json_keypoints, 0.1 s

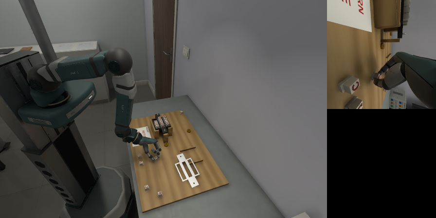R 515 28 40, 48 -45 -75, 68 73 0, 6, tips 15 31 124, 16 60 125, 7 44 74. Base. Camera 667 -475 773, -17 77 -61, 98 22 1
{"arm": {"points": [457.1, 82.3, 130.2, 506.1, 18.7, 40.1, 524.0, 38.0, 40.0], "thumb": [15.0, 30.5, 124.3], "index": [15.5, 59.9, 125.5], "middle": [6.6, 43.9, 74.3]}, "base": [0.0, 0.0, 0.000]}

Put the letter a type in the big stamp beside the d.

{"arm": {"points": [468.9, 78.7, 138.6, 506.8, 20.6, 40.0, 524.3, 36.4, 40.2], "thumb": [15.0, 32.4, 123.7], "index": [15.4, 57.0, 124.8], "middle": [6.6, 43.9, 72.3]}, "base": [-0.1, 0.0, 0.000]}
